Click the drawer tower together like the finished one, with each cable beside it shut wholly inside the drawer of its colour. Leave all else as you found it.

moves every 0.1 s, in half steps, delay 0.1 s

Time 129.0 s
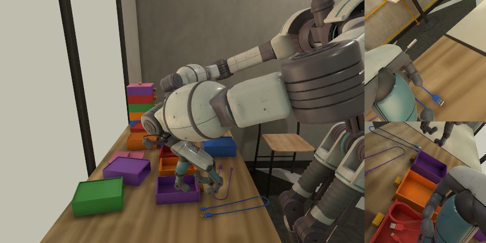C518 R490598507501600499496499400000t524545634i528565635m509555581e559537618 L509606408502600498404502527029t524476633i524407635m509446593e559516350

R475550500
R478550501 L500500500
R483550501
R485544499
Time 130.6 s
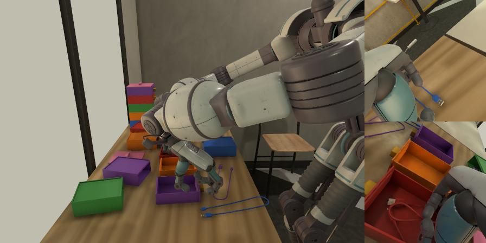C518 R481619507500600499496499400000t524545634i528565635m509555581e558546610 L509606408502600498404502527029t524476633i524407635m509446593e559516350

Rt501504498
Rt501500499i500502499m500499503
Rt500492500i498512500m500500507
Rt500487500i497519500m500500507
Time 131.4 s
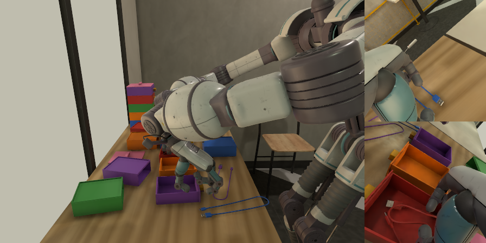C518 R481617507500600500496500400016t524533634i526583635m509555591e557545611 L509606408502600498404502527029t524476633i524407635m509446593e559516350

hold
hold
Ri500502500
Rt500499500
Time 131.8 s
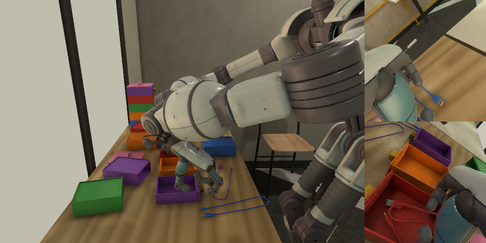C518 R481617507500600500496500400017t524532633i526584635m509554593e557545611 L509606408502600498404502527029t524476633i524407635m509446593e559516350

hold
Rt500498500i499501501
hold
hold
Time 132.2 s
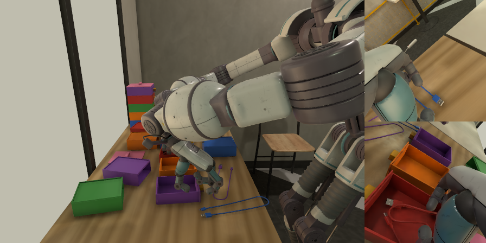C518 R481616507500600499496499400017t524532633i526585635m509554593e557545611 L509606408502600498404502527029t524476633i524407635m509446593e559516350

Rt500499500
hold
hold
hold
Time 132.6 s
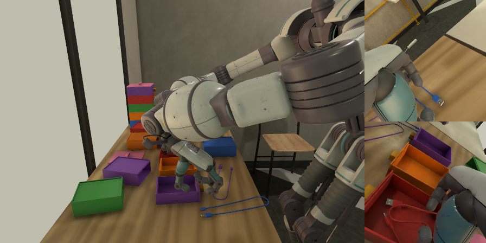C518 R481616507500600499496499400018t524531633i525585635m509554593e557545611 L509606408502600498404502527029t524476633i524407635m509446593e559516350

hold
hold
Rt501500500
Rt501500500
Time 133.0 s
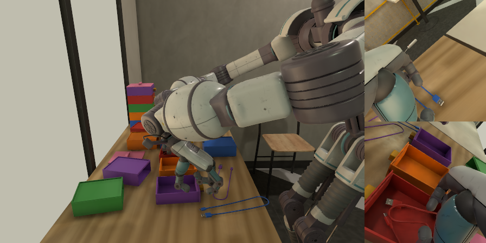C518 R481616507500600499496499400018t524531633i525585635m509554593e557545611 L509606408502600498404502527029t524476633i524407635m509446593e559516350

Rt500501500
hold
Rt500499500i500502500 L499500502
R500492500t500495501i499505500 L508500521
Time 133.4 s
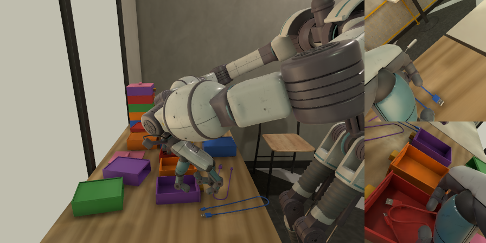C518 R481616507500600499496499400018t524531633i525585635m509554593e557545611 L509606408502600498404502527029t524476633i524407635m509446593e559516350

R500476500t500494501i499506500 L520500547
R498456499t500496500i500503500 L532498574501502503500
R499444502e492472510 L539496591
R499442502t500497500i500502500e492470512 L544496601502500501500
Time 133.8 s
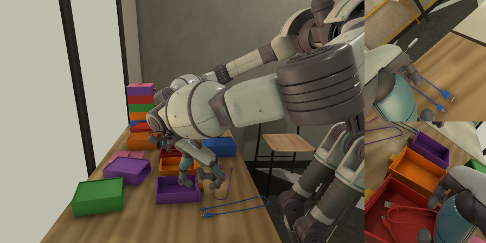C518 R481612507500600500496500400025t524526634i525590635m509554593e557543611 L513605416501600498404501527029t524476633i524407635m509446593e557517352

R499446502 L544498601e469512536
R500468500t500498500 L543498600502500501500e468514540
R498484499 L539498597e469514542
L537500584e475516538
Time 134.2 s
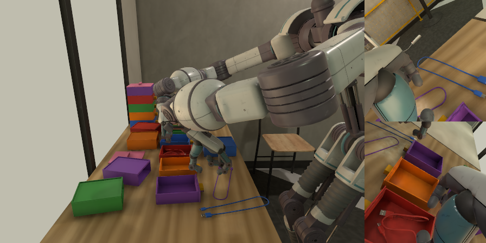C518 R481601507500600500496500400029t524524634i525592635m509554593e556538614 L522605437499600498404500527029t524476633i524407635m509446593e551520360

L530498567504500499500e479512531
L518498540
L508500515
hold
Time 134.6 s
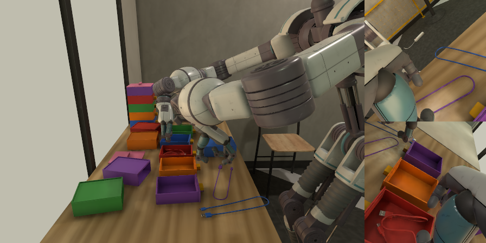C518 R481601507500600499496499400029t524524633i525592635m509554593e556538614 L528605452499600500404499528029t524476633i524407635m509446593e546523367

hold
L506520487
L514538477499498497500
L519554468499498496500
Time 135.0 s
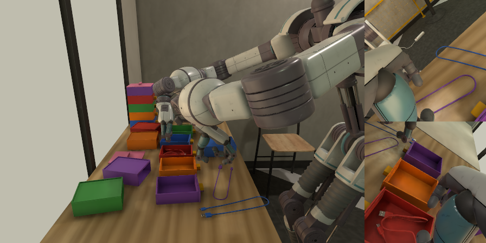C518 R481601507500600499496499400029t524524633i525592635m509554593e556538614 L529606451499600500404499528029t524476633i524407635m509446593e547523366

L519554468499498496500
L517550474
L512542483
L507536492e504510501
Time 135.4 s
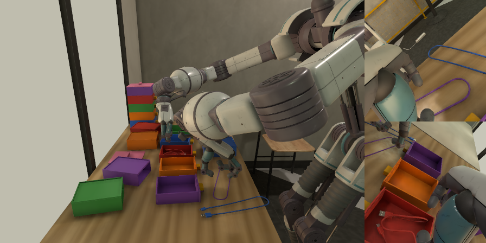C518 R481601507500600499496499400029t524524633i525592635m509554593e556538614 L532617445502600499403502526029t524476633i524407635m509446593e551528363

L501532496500500500500e498508506
L498530499
R500502500 L502530501
L502518501
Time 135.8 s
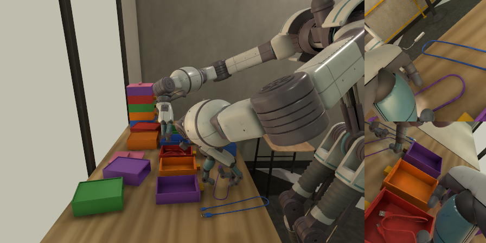C518 R481601507500600499496499400029t524524633i525592635m509554593e556538614 L533624444503600499404503526029t524476633i524407635m509446593e551531364

L500506500
hold
hold
Lt500499500i500502500
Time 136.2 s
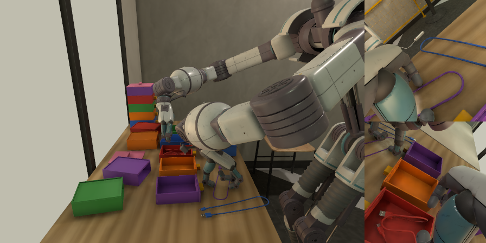C518 R481601507500600499496499400029t524524633i525592635m509554593e556538614 L533626444502600499404502526029t524476633i524407635m509446593e551532364

Lt500495500i501505500
hold
Lt500495500i501504500
Li500504501
Lt500497501i500504501
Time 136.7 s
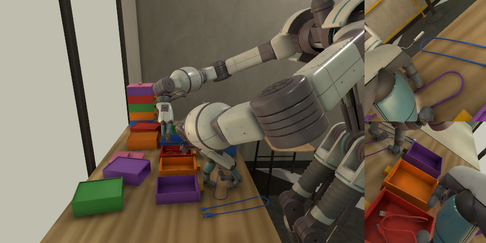C518 R481601507500600499496499400029t524524633i525592635m509554593e556538614 L533626444502600499404502526023t524472633i525412635m509446593e551532364

Li500504501
Lt500497500i501505500
Lt500497500i501505500
Lt500497500i501505500
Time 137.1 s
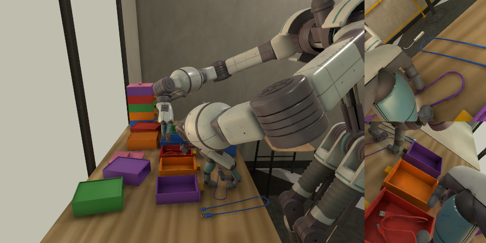C518 R481601507500600499496499400029t524524633i525592635m509554593e556538614 L533626444502600499404502526017t524469633i526416635m509446593e551532364

Lt500497500i500504500
Lt500497500i500504500
Lt500497500i500504500
Lt500497501i501504501
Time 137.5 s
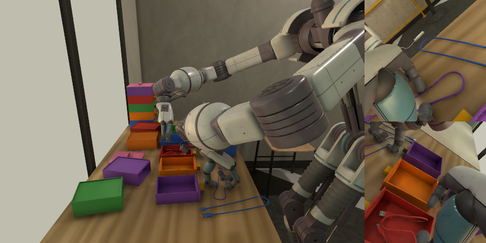C518 R481601507500600499496499400029t524524633i525592635m509554593e556538614 L533626444502600499404502526011t524466633i526422635m509446593e551532364

Lt500497501i501504501
Lt500496500i501504500
Li500505500
Lt500496500i500505500
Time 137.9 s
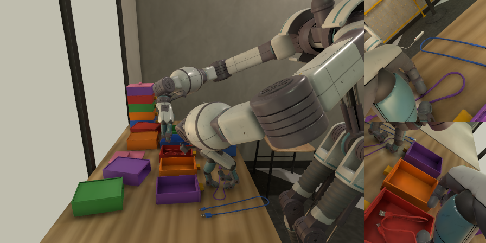C518 R481601507500600499496499400029t524524633i525592635m509554593e556538614 L533626444502600499404502526005t524462633i527427635m509446593e551532364

Lt500496500
Lt500496500i500504501
Lt500496500i501504501
Lt500496500
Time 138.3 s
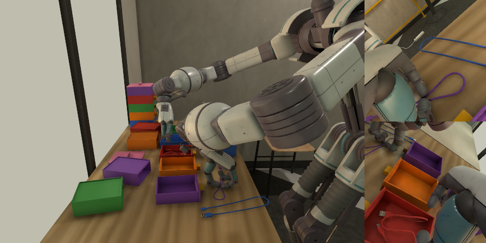C518 R481601507500600499496499400029t524524633i525592635m509554593e556538614 L533626444502600499404502526000t524458633i528432635m509446593e551532364

Lt500496500i501504500
Lt500495500i500504499
hold
Lt500498499i500502499m500500499
Lt501496498i501504498m500500496
hold
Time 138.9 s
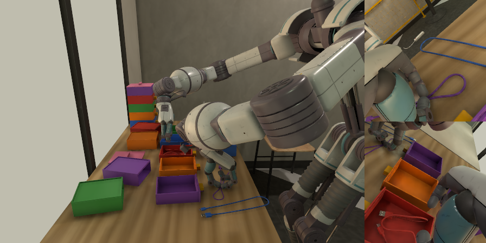C518 R481601507500600499496499400029t524524633i525592635m509554593e556538614 L533626444502600499404502526000t524454634i528435636m509446593e551532364

Lt500496498m500500496
Lm500500496
Lm500500496
L498496499m500500496
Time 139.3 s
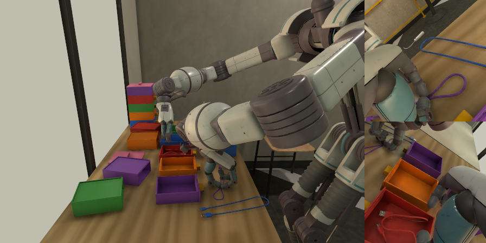C518 R481601507500600499496499400029t524524633i525592635m509554593e556538614 L533626444502600499404502526000t524455634i528435635m509446588e551532364

L498488499m500500496
L498482499m500500496
L500480500m500499497
L502478501
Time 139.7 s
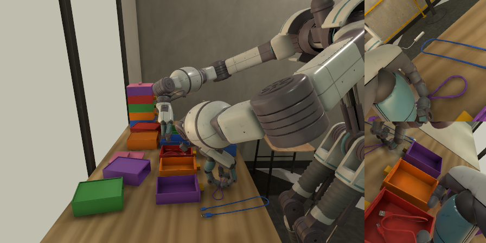C518 R481601507500600499496499400029t524524633i525592635m509554593e556538614 L533624444502600499403502526000t524455634i528435635m509445582e551531363

L502474501
L500470500
L498470499
L500480500
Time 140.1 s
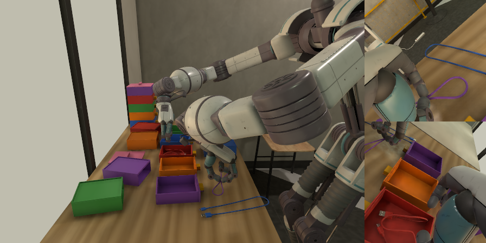C518 R481601507500600499496499400029t524524633i525592635m509554593e556538614 L533618444502600499404502526000t524455634i528435635m509445581e551529362

L500492500
hold
hold
L500496500
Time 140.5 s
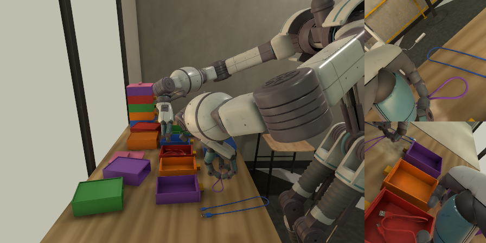C518 R481601507500600499496499400029t524524633i525592635m509554593e556538614 L533616444502600499404502526000t524455634i528435636m509445581e552528362

L500472500e497480497
L500446500
L500422500
L502412501500500500500
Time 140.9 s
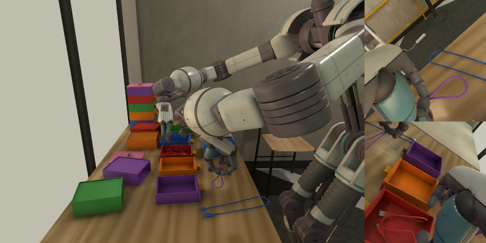C518 R481601507500600499496499400029t524524633i525592635m509554593e556538614 L533610444502600500404502526000t524455634i528435636m509445581e551524361

L498406499501500503500e501458485
L498406499501498503500e501452485
L494416498500486500500e503460484
L489430496500474500500e510470482
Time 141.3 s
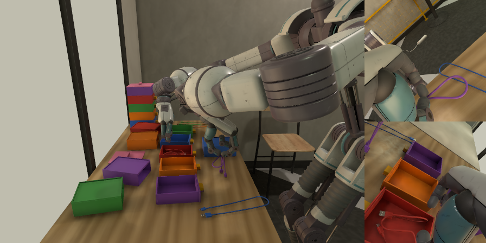C518 R481601507500600499496499400029t524524633i525592635m509554593e556538614 L533591444500600500403500526000t524455634i528435635m509445581e552516357

L487452496500466500500e515480480
L483466494500462500500e518484478
L485480493501462498500e520492479
L485484493501462498500e522494478
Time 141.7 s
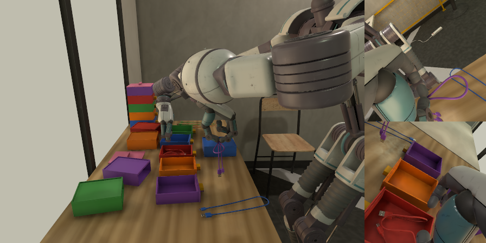C518 R481601507500600499496499400029t524524633i525592635m509554593e556538614 L531579443500600500400500504000t524455634i528435636m509445581e555511353

L485486495500462500500e522494478
L485490493500460500500e525496475
L485490493500460500500e525496475
L484490492502462501500e524494478
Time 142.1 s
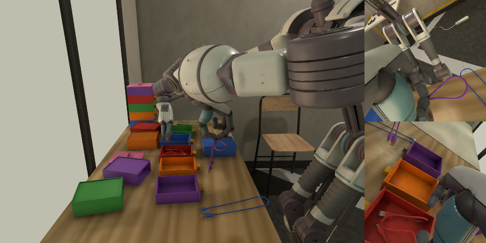C518 R481601507500600499496499400029t524524633i525592635m509554593e556538614 L528576442500600499403500476000t524455634i528435636m509445581e559509348

L485492493502462501500
L485492495500462500500
L485494495500462500500
L485494495500462500500
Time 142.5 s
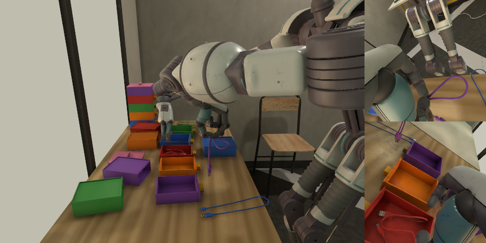C518 R481601507500600499496499400029t524524633i525592635m509554593e556538614 L524574440500600500414500450000t524455634i528435636m509445581e564508344

L485494493502462501500
L485494493502462501500e531490477
L485494493500460500500
L485494495499462502500
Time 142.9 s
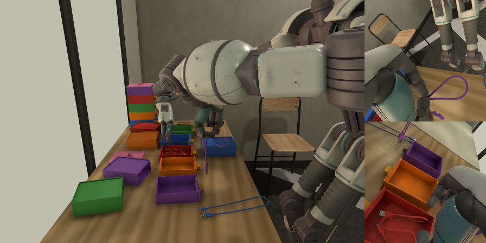C518 R481601507500600499496499400029t524524633i525592635m509554593e556538614 L521573439501600500431500428000t524455634i528435636m509445581e570508339

L485496493502462501500
L484494492502462501500
L485494493500462500500
L487496494499462502500
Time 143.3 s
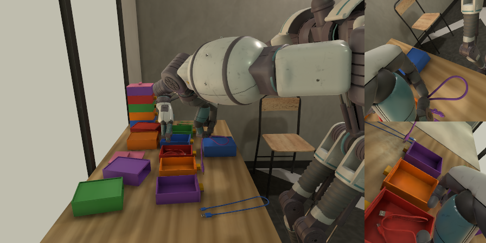C518 R481601507500600499496499400029t524524633i525592635m509554593e556538614 L518572438501600500454500411000t524455634i528435636m509445581e576507335

L487494494499462502500e530488480
L485494493502462501500e529486482
L485494495502462501500
L485494495502462501500
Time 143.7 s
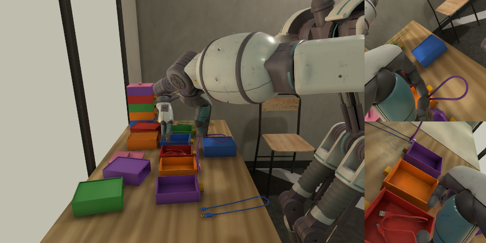C518 R481601507500600499496499400029t524524633i525592635m509554593e556538614 L515571437501600500480500402000t524455634i528435636m509445581e582505332

L489498494500468500500
L491496495499474502500
L494498498499484502500
hold
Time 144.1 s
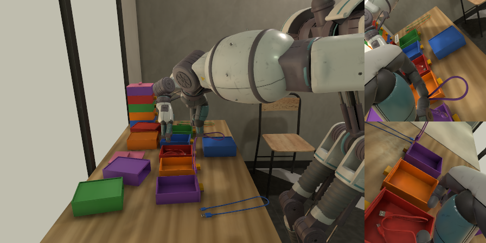C518 R481601507500600499496499400029t524524633i525592635m509554593e556538613 L512570436501600500504500400000t524455634i528435636m509445581e586504329

hold
hold
hold
hold
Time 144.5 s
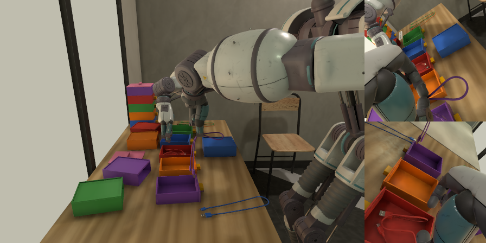C518 R481601507500600499496499400029t524524633i525592635m509554593e556538613 L512570436500600500507500400000t524455634i528435636m509445581e587504329

hold
hold
hold
hold
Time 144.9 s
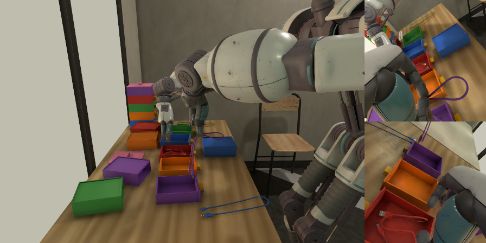C518 R481601507500600499496499400029t524524633i525592635m509554593e556538613 L512570436500600500507500400000t524455634i528435636m509445581e587504329

hold
hold
hold
L510520501
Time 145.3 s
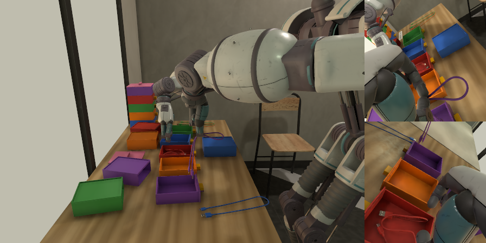C518 R481601507500600499496499400029t524524633i525592635m509554593e556538613 L512570436500600500507500400000t524455634i528435636m509445581e587504329

L518544504500502500500
L514562503
L502564501e495516503
L485564499e487514506
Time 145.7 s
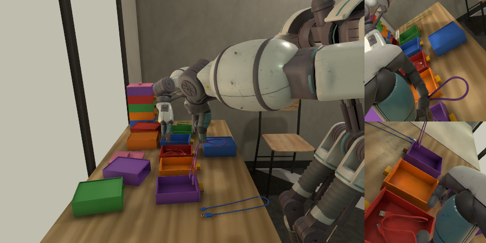C518 R481601507500600499496499400029t524524633i525592635m509554593e556538613 L514577436500600500506500400000t524455634i528435636m509445581e587506329

L473558499
L460548499
L453546497
L444538496
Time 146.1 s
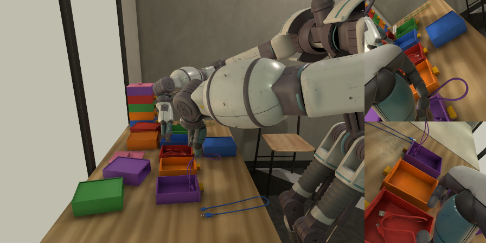C518 R481601507500600500496499400029t524524633i525592635m509554593e556538614 L509590436501600500506500400000t524455634i528435636m509445581e583510331

L442536496
L442536498e464516526
L444540496e464516526
L451542496e469518523
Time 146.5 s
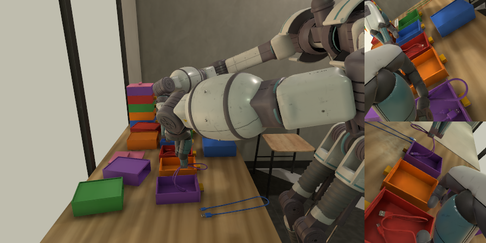C518 R481601507500600500496500400029t524524633i525592635m509554593e556538614 L498598435501600500506500400000t524455634i528435636m509445581e576515337

L461546498e473522523
L466546499
L471548499
L479546499
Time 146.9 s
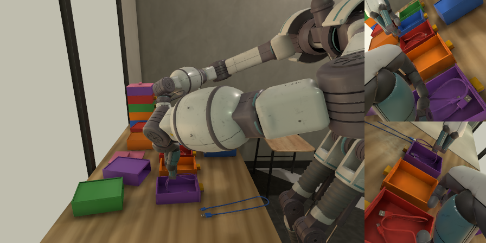C518 R481601507500600500496500400029t524524633i525592635m509554593e556538614 L488607435501600500506500400000t524455634i528435636m509445581e569519342

L485538499
L492534499
L496534499
L498534499e496510507
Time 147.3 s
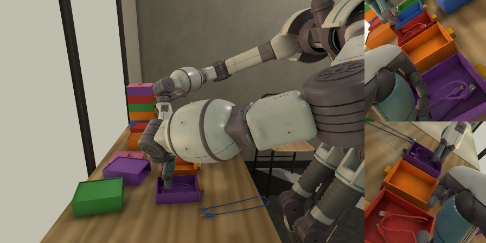C518 R481601507500600499496499400029t524524633i525592635m509554593e556538614 L485616435501600500506500400000t524455634i528435636m509445581e567524345

L500530500e496506505
L500520500
L500506500
L500490500
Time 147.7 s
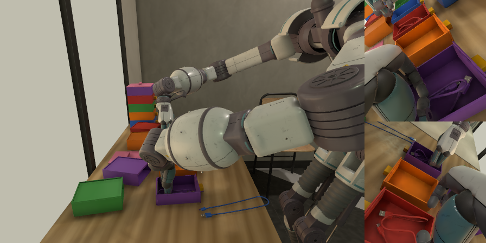C518 R481601507500600499496499400029t524524633i525592635m509554593e556538614 L485622434500600500506500400000t524455634i528435636m509445581e566526347

L502480501
L500476500
L500478500
L500486500
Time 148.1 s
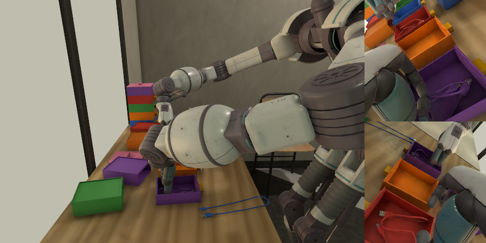C518 R481601507500600499496499400029t524524633i525592635m509554593e556538614 L485618434500600500506500400000t524455634i528435636m509445581e566525346

L500494500
Lt500500499i499498499m500501503
Lt500508500i498488500m500500507
Lt500513500i497481500m500500507
